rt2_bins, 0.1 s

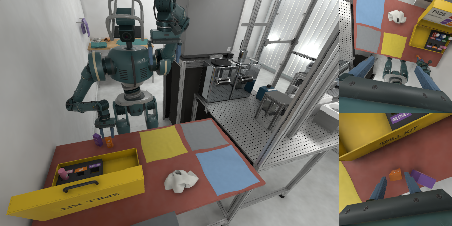R 317 -221 100, 23 -4 -97, -18 -98 0, 48. L 445 111 606, 0 0 -100, 0 -100 0, 110. Base. Camera 1117 -89 843, -75 26 -60, 30 95 4

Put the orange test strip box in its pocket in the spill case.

0 128 128 122 128 128 128 143 128 128 128 128 128 128 0 128 128 128
